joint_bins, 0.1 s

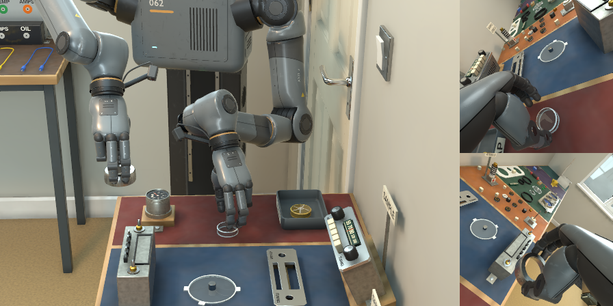R joints 115 41 -119 77 -74 34 -141, 655 4 996, 1 0 -100, 95 31 1, 50, tips 16 13 123, 27 80 125, 6 80 125, -14 43 56. L joints 7 12 -27 114 -18 -96 58, 522 185 843, 0 0 -100, -84 -54 0, 54, tips 17 -11 123, 27 -82 124, 6 -82 125, -13 -41 66. Torso joints 632. Camera 1887 454 1631, -89 -17 -42, -19 98 0

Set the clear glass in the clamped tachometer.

128 128 128 128 128 128 128 94 128 128 128 128 128 128 128 128 128 128 128 128 126 128 128 126 127 131 129 144 128 128 128 128 128 128 128 128 128 128 128 128 128
